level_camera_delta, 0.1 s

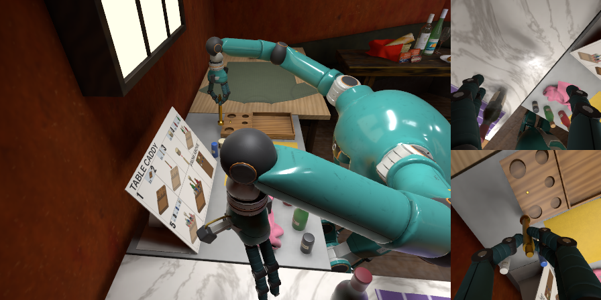R -48 535 1061, 3 100 -3, 89 -4 -46, 4, tips 0 -11 145, 12 9 146, -12 10 147. L 21 445 262, 0 100 1, -44 -1 90, 126, tips 0 75 145, 12 -74 147, -12 -74 147. Base. Camera 711, -2 61 79, 100 4 0

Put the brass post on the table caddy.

R518500527501481499496t500515493i500490496m500487494 L500500500 B500500500
